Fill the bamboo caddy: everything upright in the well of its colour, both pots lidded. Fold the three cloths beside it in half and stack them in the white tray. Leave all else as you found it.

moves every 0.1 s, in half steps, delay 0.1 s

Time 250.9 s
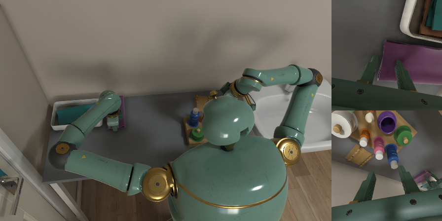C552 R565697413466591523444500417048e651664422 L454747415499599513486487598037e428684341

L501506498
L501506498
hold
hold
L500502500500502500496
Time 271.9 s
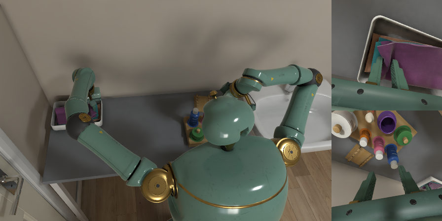C552 R565697413466591523444500417048e651664422 L424738432497600499404497473019e439673362

L500468494
L499470491502502501506
L495470485507504503500
L491468479512506503511e477496454
L487464473514508503500
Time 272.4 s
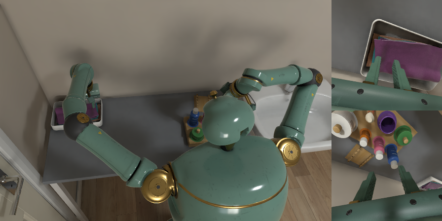C552 R565697413466591523444500417048e651664422 L423731430496600502404496474025e439669358

L485464473516508504506
L488466471516508504500
L489468474514506503500
L491476479510506502500
L493484486508504501500
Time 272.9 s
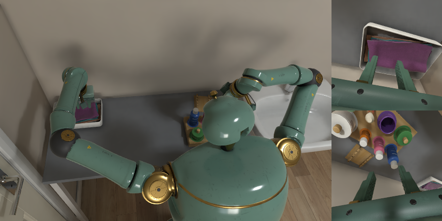C552 R565697413466591523444500417048e651664422 L420722423493599516402496480038e433669342

L497490492
L500496496500500500503
hold
L502500501500500500500
hold
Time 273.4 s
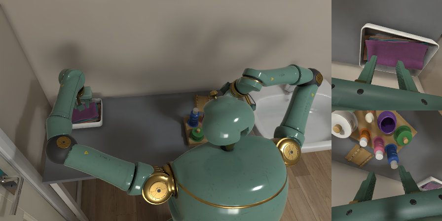C552 R565697413466591523444500417048e651664422 L419720421493598519402496482041e432670339

hold
hold
L492502499500500500497
L480508501
L469516503503498499500
L462520504503496499495
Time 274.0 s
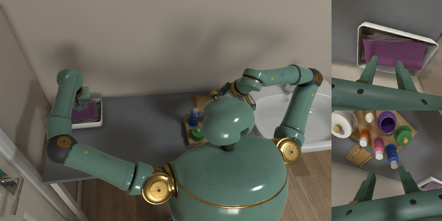C552 R565697413466591523444500417048e651664422 L416721422493598519402497482038e431670339

L455524504504496500500
L453524505504496501496
L450526506504496501500
L452526507503496499497
L453526505503496499500
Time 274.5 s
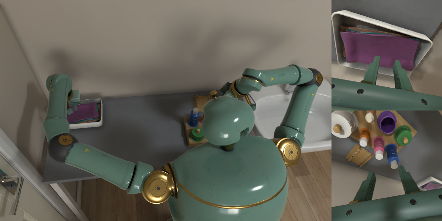C552 R565697413466591523444500417048e651664422 L404728423493597522402498478026e431674342

L453524505504496500500
L462522504
L473522504
L484522502
L489522500
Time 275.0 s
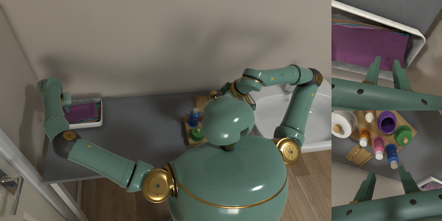C552 R565697413466591523444500417048e651664422 L394735425494597524403499476026e431678348

L494524500
L496524500
L496520500
L498514499500500500497
L501512498
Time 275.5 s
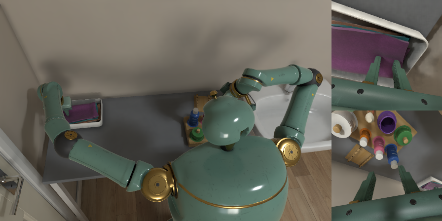C552 R565697413466591523444500417048e651664422 L392741426493597524403499476026e431681349

L501512498
hold
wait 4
L501500498
L500496500
L498494499
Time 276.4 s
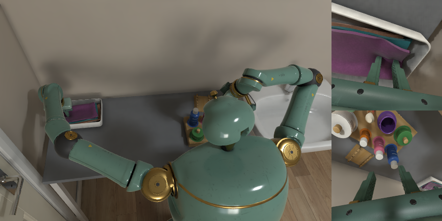C552 R565697413466591523444500417048e651664422 L392742426493597524403499476023e431682349

L497494501500502500500
L496496505500504500500
L497500507500506500500
L497500507500506500500
L496500505500504500500
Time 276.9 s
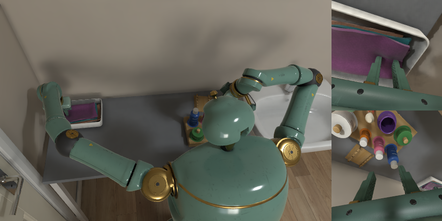C552 R565697413466591523444500417048e651664422 L391741427494597524402499479023e432682351

L497498503502504501500
hold
hold
hold
L500496500
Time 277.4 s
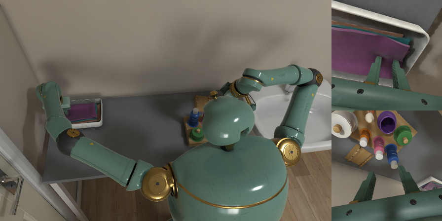C552 R565697413466591523444500417048e651664422 L391741427495597525402499482023e432683352

L500492500
L500490500
L499492502
L498494506500502500500
L497498507500504500500
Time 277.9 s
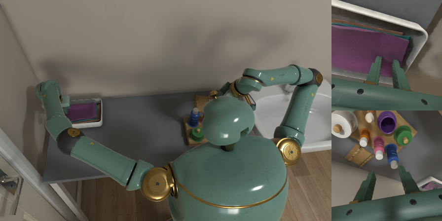C552 R565697413466591523444500417048e651664422 L391740428495597525402499482023e432682353

L494500509500504500500
L495500507500506500500
L497498507
L496498509500504500500
L494498509500504500500
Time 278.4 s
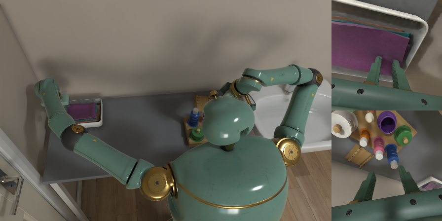C552 R565697413466591523444500417048e651664422 L389740430496597525401500486023e434683357

L497498507500504500500
L499500504
hold
hold
hold
L499488497
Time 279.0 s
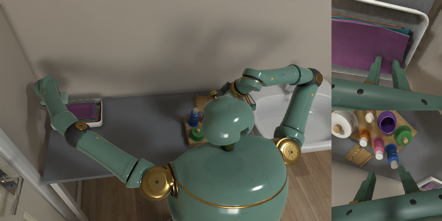C552 R565697413466591523444500417048e651664422 L389740432497597525401500488023e436685361

L501480498
L501474496
L503472497
L506474496
L509474493500500500509
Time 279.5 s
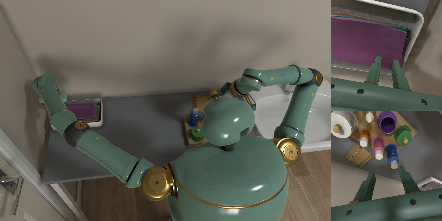C552 R565697413466591523444500417048e651664422 L389735431497597525401500488023e436683360

L517476490
L525474486498500499510
L533472481
L539470477497500501509
L543472474496500500500
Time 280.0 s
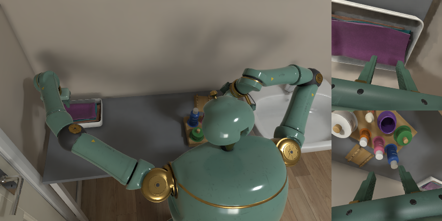C552 R565697413466591523444500417048e651664422 L394728428496597524401499488041e433677353

L545472475496500499510e490488460
L545472475
L543472474496498499507
L539472477
L536476480496500499503
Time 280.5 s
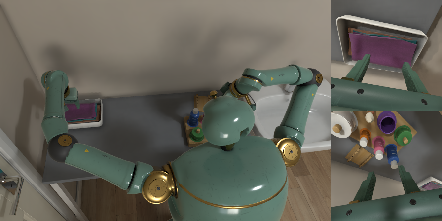C552 R565697413466591523444500417048e651664422 L405721421496598521401499487067e431673341

L527482485
L520488488
L509494493
hold
hold
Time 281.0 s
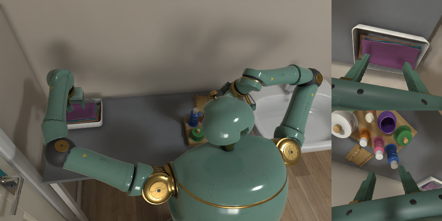C552 R565697413466591523444500417048e651664422 L412717418496598520401499487070e431671337

hold
R506492496500500500509 L506496491500500500503
R510484491500500500518 L513492484500500500507
R513480488 L519488475503498499500
R516478487500500500509 L522486468503500499505
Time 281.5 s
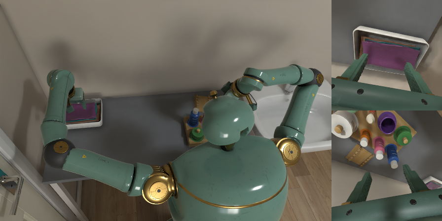C552 R566695412466591523444500417066e652663421 L413717416496598520401499487077e430671335

R515478489 L526484463502500501500
R513478488500500500510 L530482458502500501506
R513478488 L530482456
R513478488500500500509 L529482455501500498505
R515478489 L530484458
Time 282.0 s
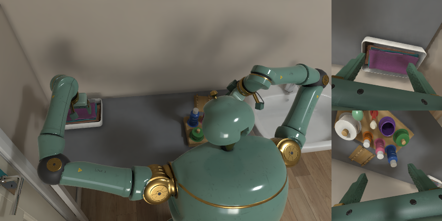C552 R570690409466591523445500417085e655661419 L419713406496597522401499486088e429674323

R515478489500500500509 L530484456500500500506
R513478488 L530482456502500501500
R513478488500500500507 L530482456503500499505
R513480490 L528484457
R512484492 L530484458500500500504
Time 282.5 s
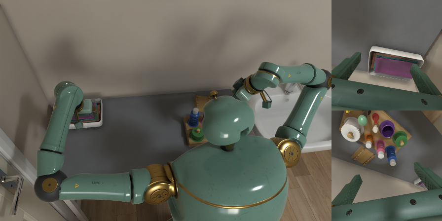C552 R574684406465591523445500417110e657659416 L427708395496597524401499486104e428681313

R507490494 L528484462
L523486464
L517490473
L512492481
L506494490
